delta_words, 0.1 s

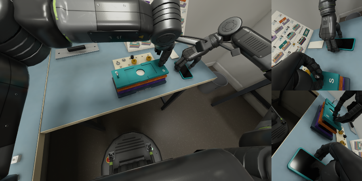R 296 385 367, -1 100 0, -98 -1 -19, 59, tips 15 8 124, 23 82 125, 6 82 125, -10 43 56, -22 42 51. L 133 297 315, 0 100 0, -49 0 -87, 12, tips 15 -32 124, 24 -60 126, 7 -59 126, -10 -41 58, -22 -41 52. Base. Camera 399, 4 87 48, 100 -4 0

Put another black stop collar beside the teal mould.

R down 3 tipaway 0 close 15t500523497i499489499m501490499r500499500l500500500 L down 9 close 3t500500500r500499500l500500500 B500500500
